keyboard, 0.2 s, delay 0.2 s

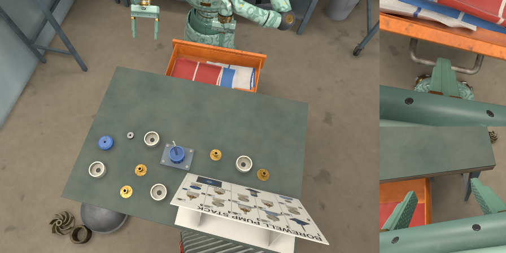R -224 875 813, -9 71 -70, -99 1 14, 86. L 124 1051 913, -8 94 -33, -97 0 23, 0. Base. Camera 1821, -3 92 40, 100 3 0

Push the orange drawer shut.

L> a3 s14 k1 j1
